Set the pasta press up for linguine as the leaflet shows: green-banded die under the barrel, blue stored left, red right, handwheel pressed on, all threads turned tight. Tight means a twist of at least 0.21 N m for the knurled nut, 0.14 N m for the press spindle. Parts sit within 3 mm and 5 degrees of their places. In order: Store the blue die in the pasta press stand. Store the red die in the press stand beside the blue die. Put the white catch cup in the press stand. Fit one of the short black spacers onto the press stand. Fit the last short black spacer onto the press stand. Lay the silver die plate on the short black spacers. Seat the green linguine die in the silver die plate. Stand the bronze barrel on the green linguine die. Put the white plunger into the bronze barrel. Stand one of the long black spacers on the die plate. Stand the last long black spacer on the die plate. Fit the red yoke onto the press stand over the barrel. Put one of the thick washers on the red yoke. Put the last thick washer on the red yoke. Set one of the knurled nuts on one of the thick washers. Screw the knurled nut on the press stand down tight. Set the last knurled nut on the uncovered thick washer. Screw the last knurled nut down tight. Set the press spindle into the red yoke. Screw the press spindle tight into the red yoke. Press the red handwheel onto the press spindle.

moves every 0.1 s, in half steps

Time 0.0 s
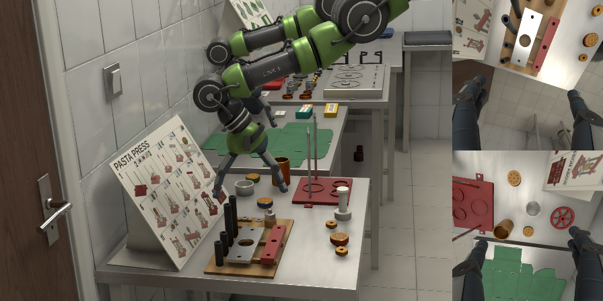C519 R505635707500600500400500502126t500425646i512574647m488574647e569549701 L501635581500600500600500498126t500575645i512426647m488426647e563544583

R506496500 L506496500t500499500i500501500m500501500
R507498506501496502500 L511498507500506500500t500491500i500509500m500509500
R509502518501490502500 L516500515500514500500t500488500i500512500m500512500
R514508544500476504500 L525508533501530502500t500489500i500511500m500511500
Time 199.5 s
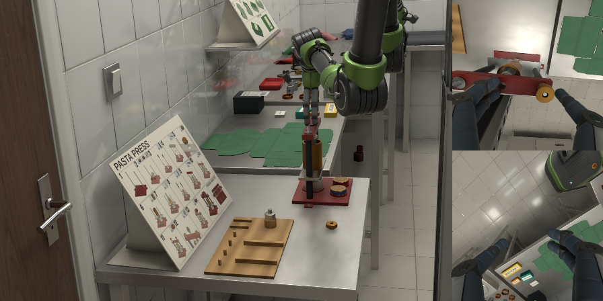C519 R634604794500600500428500430063t500459645i512540647m488540647e606591708 L552630703500600500526500597090t500554646i512447647m488447646e566590603

L507496480
L515498473
L523500464
L521500454t500498500
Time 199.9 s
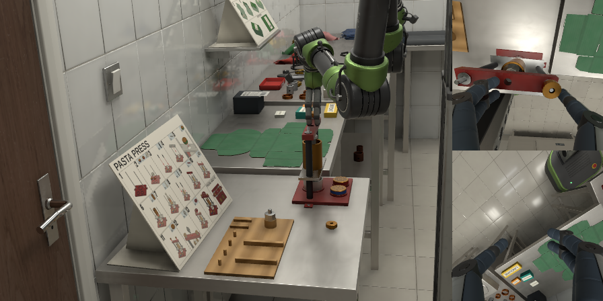C519 R634604794500600500428500430063t500459645i512540647m488540647e606591708 L554630700500600501526499597094t500558645i512447647m488447646e567591599

L505500445t500495500
L481500445t500494500
L456500461t500493500
L441500484t500494500
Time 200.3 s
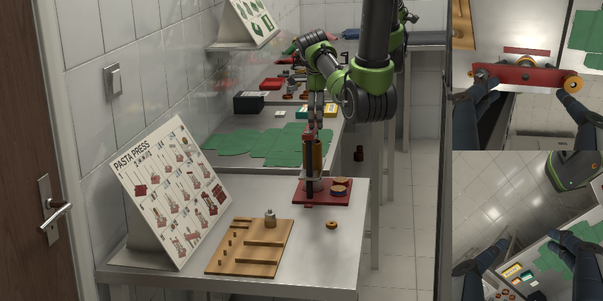C519 R635604794499600500428499430063t500459645i512540647m488540647e606591708 L554630692500600501527499596090t500554645i512447647m488447646e569593593

L440500516
L458500541t500500501
L491498555t500502500
L520498552t500504500
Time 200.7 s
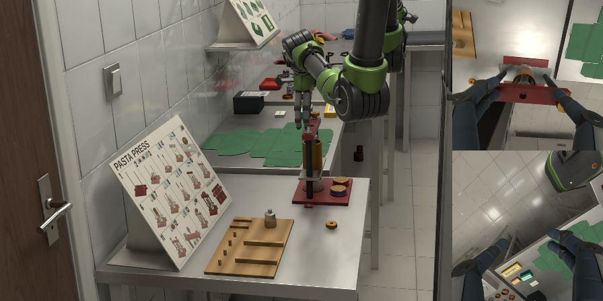C519 R634604794500600500428500430063t500459645i512540647m488540647e606591708 L545630697500600500526500597085t500549646i512447647m488447646e566591598

L546498532t500506500
L563498508t500507499
L561500475t500505499
L545500449
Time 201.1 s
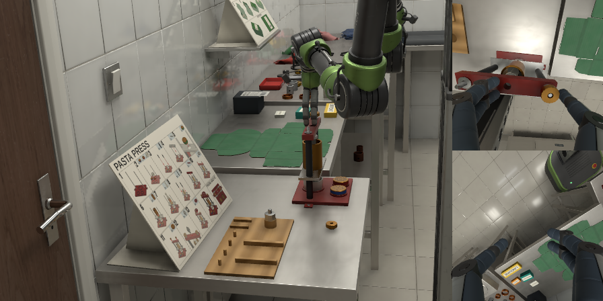C519 R634605794500600500428500430063t500459645i512540647m488540647e606591708 L553630701500600500525500597095t500559645i512447647m488447646e567591600

L511500438t500497501
L480500441t500495501
L454502462t500493501
L438500489t500492501
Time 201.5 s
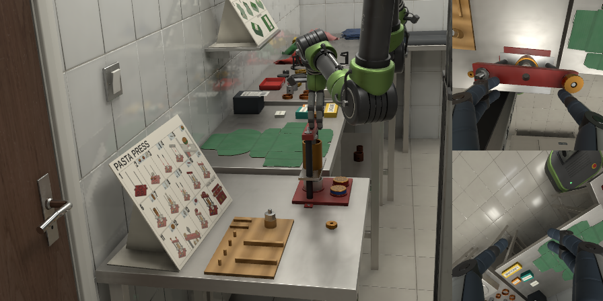C519 R635604794499600500428499430063t500459645i512540647m488540647e606591708 L554630692500600501527499596093t500557645i512447647m488447646e569593592

L437502519t500495501
L454502543
L489500551t500501500
L523498549t500502500
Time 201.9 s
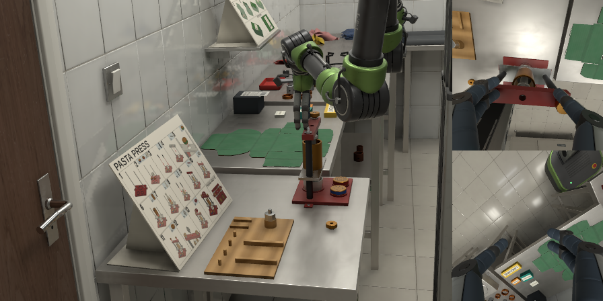C519 R634605794500600500428500430063t500459645i512540647m488540647e606591708 L545630697500600500526500597087t500551646i512447647m488447646e566591599

L552498525t500503500
L566498501
L564500465t500502499
L546500440t500497500
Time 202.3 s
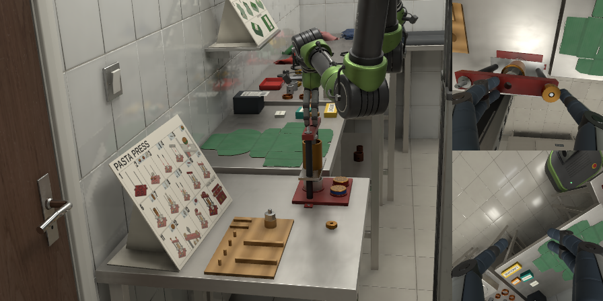C519 R634605794500600500428500430063t500459645i512540647m488540647e606591708 L553630700500600501525500597095t500559645i512447647m488447646e567591599

L507500429t500494500
L474500435t500492501
L445500461
L438500493
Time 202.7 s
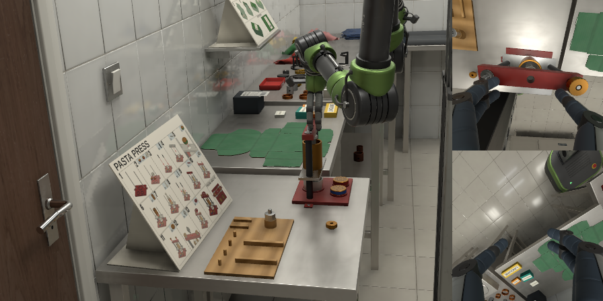C519 R635604794499600500428500430063t500459645i512540647m488540647e606591708 L552630690500600501526499597088t500553645i512450647m488447646e569593591

L446500527t500501500
L466500551
L497500559
L529498553
